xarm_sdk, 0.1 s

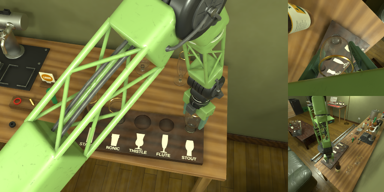R 811 -252 99, 0 0 -100, -42 -91 0, 73. Camera 246 -319 1049, 50 25 -83, 46 -89 1
arm.set_servo_cartesian([811.3, -251.9, 99.0, -180.0, 0.3, -25.0])
arm.set_gripper_position(600)

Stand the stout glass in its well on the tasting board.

arm.set_servo_cartesian([811.2, -251.9, 98.0, -180.0, 0.3, -25.0])
arm.set_gripper_position(715)
